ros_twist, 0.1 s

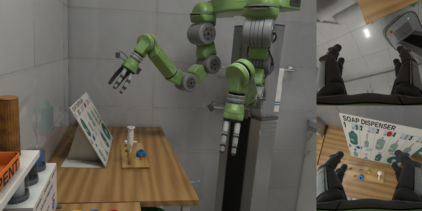R 539 -201 1118, 55 -10 -83, -16 -99 2, 120, tips 18 -68 146, 18 68 147, -18 68 147, -18 -68 147. L 318 350 987, 8 0 -100, -67 -74 -6, 126, tips 18 74 147, 18 -74 147, -18 -74 147, -18 74 147. Base. Camera 991 1092 1308, -46 -87 -20, -89 46 5

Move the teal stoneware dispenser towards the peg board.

right_twist: {linear: {x: 0.012, y: -0.178, z: 0.143}, angular: {x: -0.04, y: 0.17, z: -0.30}}
right_gripper: {position: 0.121}
right_thumb: {thumb_x: 0.000, thumb_y: 0.000, thumb_z: 0.000}
right_index: {index_x: 0.000, index_y: 0.000, index_z: 0.000}
right_middle: {middle_x: 0.000, middle_y: 0.000, middle_z: 0.000}
right_ring: {ring_x: 0.000, ring_y: 0.000, ring_z: 0.000}
left_twist: {linear: {x: 0.003, y: 0.007, z: -0.003}, angular: {x: 0.00, y: 0.00, z: 0.00}}
left_gripper: {position: 0.126}
left_thumb: {thumb_x: 0.000, thumb_y: 0.000, thumb_z: 0.000}
left_index: {index_x: 0.000, index_y: 0.000, index_z: 0.000}
left_middle: {middle_x: 0.000, middle_y: 0.000, middle_z: 0.000}
left_ring: {ring_x: 0.000, ring_y: 0.000, ring_z: 0.000}
cmd_vel: {linear: {x: 0.000, y: 0.000}, angular: {z: 0.00}}
